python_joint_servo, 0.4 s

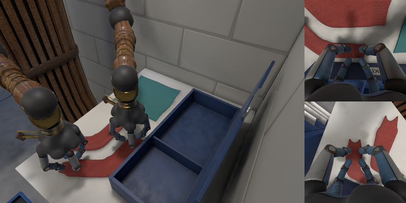R joints 3 -11 5 110 1 -99 -88, 446 -297 48, -1 0 -100, 16 99 0, 40, tips 0 -30 179, 30 0 179, 0 30 179, -30 0 179. L joints 2 23 -53 78 18 -92 4, 558 -94 49, 0 0 -100, -70 71 0, 40, tips 0 30 179, 30 0 179, 0 -30 179, -30 0 179. Torso joints 600. Base. Camera 879 -431 667, -40 61 -68, 83 56 1
right.servo_j([0.049, -0.195, 0.084, 1.915, 0.014, -1.726, -1.536])
right.gripper.move(0.040)
right.move_thumb(0.000, -0.030, 0.179)
right.move_index(0.030, 0.000, 0.179)
right.move_middle(0.000, 0.030, 0.179)
right.move_ring(-0.030, 0.000, 0.179)
left.servo_j([0.036, 0.398, -0.929, 1.367, 0.315, -1.608, 0.077])
left.gripper.move(0.040)
left.move_thumb(0.000, 0.030, 0.179)
left.move_index(0.030, 0.000, 0.179)
left.move_middle(0.000, -0.030, 0.179)
left.move_ring(-0.030, 0.000, 0.179)
torso.move(0.600)
base.move(0.000, 0.000, 0.000)

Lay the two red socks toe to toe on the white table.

right.servo_j([0.048, -0.198, 0.085, 1.838, 0.018, -1.638, -1.537])
left.servo_j([0.016, 0.394, -0.926, 1.287, 0.310, -1.525, 0.069])
left.move_index(0.029, 0.000, 0.179)
left.move_ring(-0.029, 0.000, 0.179)
